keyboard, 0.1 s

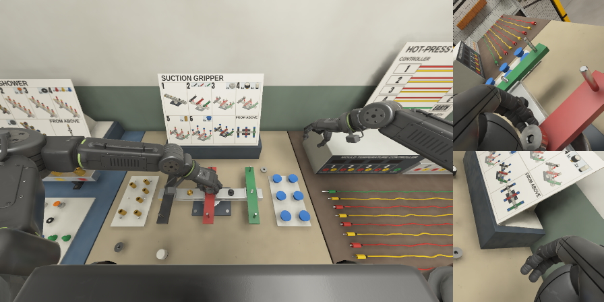R 327 428 381, 0 100 0, -64 0 76, 40, tips 13 13 105, 20 65 106, 5 65 105, -9 34 55, -18 33 50. L -63 530 227, -1 100 1, -100 -1 8, 23, tips 14 -23 104, 20 -58 105, 5 -59 105, -8 -34 51, -18 -33 45. Base. Head 0 52. Camera 649, 0 79 61, 100 0 0

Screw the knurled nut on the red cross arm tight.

L> d1 r1 s1 e12 x15 thumb 0 1 1 ring 1 0 -1 little 0 0 -1
